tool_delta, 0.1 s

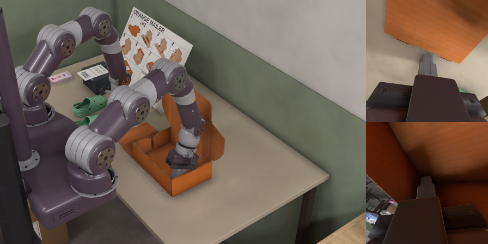R -27 1326 1423, -27 92 -29, 86 37 36, 0. L -224 1336 1771, 1 100 5, -66 4 -75, 0. Base. Camera 1349, 0 60 80, 100 0 0

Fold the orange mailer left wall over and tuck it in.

R500500513510500498500 L509501503500500500500 B500500500
